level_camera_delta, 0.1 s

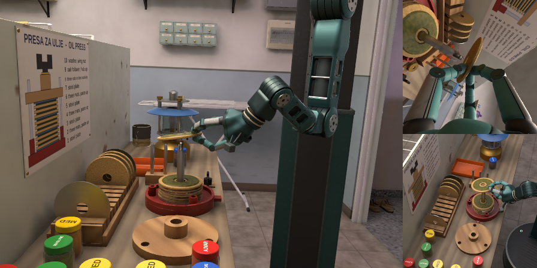R -6 181 935, -89 24 40, -19 -97 15, 4, tips 0 -16 153, 7 4 150, -7 4 149. Base. Camera 374, 1 20 98, 100 -4 0

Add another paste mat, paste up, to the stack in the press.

R507503501507499501496t500518491i486492490m513493491 B500500500
